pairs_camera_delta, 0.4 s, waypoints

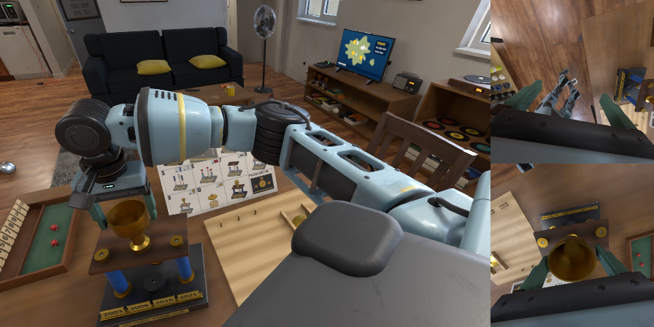R -241 111 491, 0 80 60, -96 16 -21, 85. L -351 238 40, -1 81 59, 7 -59 80, 110. Base. Head -46 37. Camera 1415, 0 -80 -60

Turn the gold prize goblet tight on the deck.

R: position x=+0 y=+0 z=+1 rotation rx=+0.1 ry=-41.4 rz=-30.9 | L: position x=+0 y=+0 z=+0 | base forward=+0 left=+0 turn_left=+0.0
